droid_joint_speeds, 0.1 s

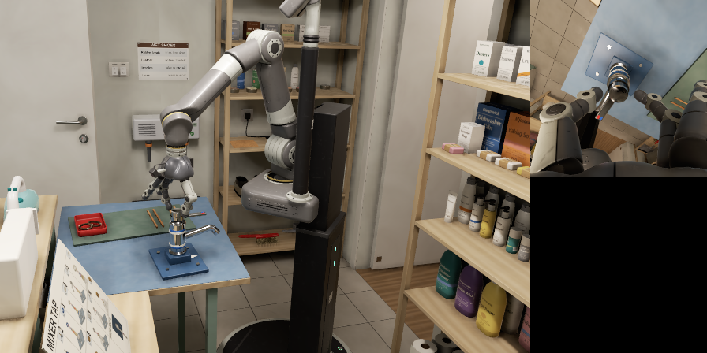R joints -62 12 1 117 -16 60 64, 266 401 200, 0 1 -100, 96 -28 0, 54, tips 0 -40 176, 30 122 159, 0 38 178, -30 122 159. Torso joints 774. Base. Camera -563 1661 834, 37 -87 -33, -91 -40 5

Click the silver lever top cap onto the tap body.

[0.02, -0.31, 0.02, -0.17, -0.18, 0.58, -0.18, 0.36, 0.000, -0.044, 0.000, 0.000, 0.000, 0.000, 0.000, 0.040, 0.000, 0.000, 0.010, -0.001, -0.001, 0.000, 0.000, 0.00]
